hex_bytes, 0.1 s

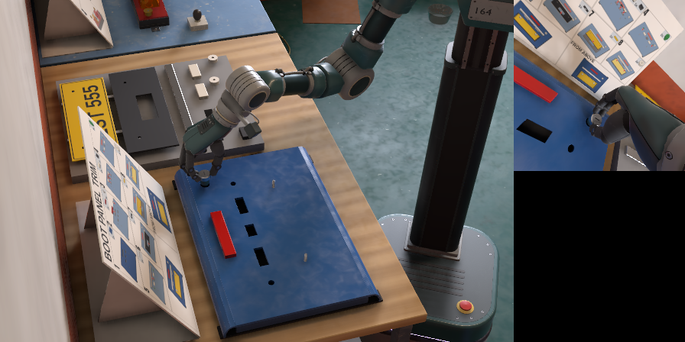R -103 1200 1282, 1 100 0, -96 1 -29, 21, tips 15 28 124, 23 63 125, 7 64 125, -10 43 56, -22 42 51. Base. Camera 1271, 1 68 73, 100 -1 0

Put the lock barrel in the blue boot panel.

7FB7F9810800800800EEB800800800800800800800800800800800800800800800800800800
